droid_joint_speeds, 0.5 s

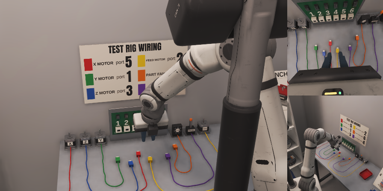R joints -46 18 115 -24 27 46, 469 357 970, 40 14 -91, 34 -94 1, 24. Torso joints 459. Camera -502 225 1597, 89 14 -43, 15 -99 -1

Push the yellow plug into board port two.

[0.00, -0.02, -0.01, 0.03, 0.03, -0.03, 0.79, -0.077]
